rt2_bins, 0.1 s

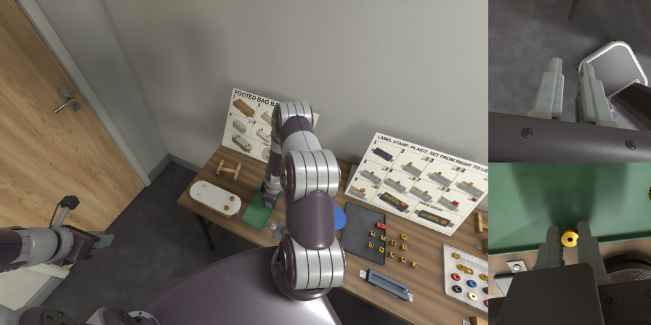R 364 -299 33, -1 0 -100, 68 -74 -1, 19. L 332 244 294, 30 -26 -92, -67 -74 -1, 18. Base. Head -23 53. Camera 11 -30 881, 56 -23 -80, -39 -92 0

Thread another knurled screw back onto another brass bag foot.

0 133 135 142 128 128 156 218 128 128 128 128 128 128 206 128 128 128 128 128
